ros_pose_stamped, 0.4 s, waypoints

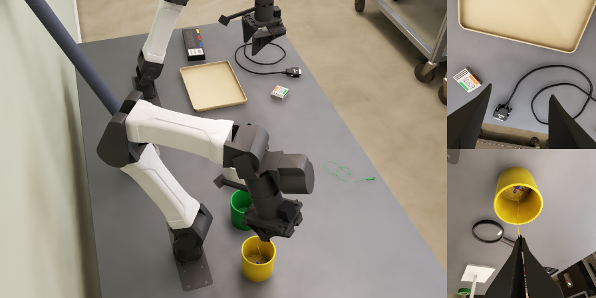R 203 -396 140, 23 -25 -94, 77 63 2, 4. L 398 293 124, 3 -2 -100, -1 100 -2, 75. Camera -31 -917 977, 19 67 -72, 96 -27 0
right_pose: {position: {x: 0.2030, y: -0.3963, z: 0.1400}, orientation: {x: 0.424, y: 0.889, z: -0.066, w: 0.161}}
right_gripper: {position: 0.0038}
left_pose: {position: {x: 0.3978, y: 0.2933, z: 0.1241}, orientation: {x: -0.006, y: 1.000, z: -0.011, w: 0.015}}
left_gripper: {position: 0.0750}

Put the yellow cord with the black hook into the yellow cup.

right_pose: {position: {x: 0.1993, y: -0.3906, z: 0.0673}, orientation: {x: 0.436, y: 0.894, z: -0.052, w: 0.094}}
right_gripper: {position: 0.0000}
left_pose: {position: {x: 0.3977, y: 0.2931, z: 0.1241}, orientation: {x: -0.006, y: 1.000, z: -0.011, w: 0.014}}
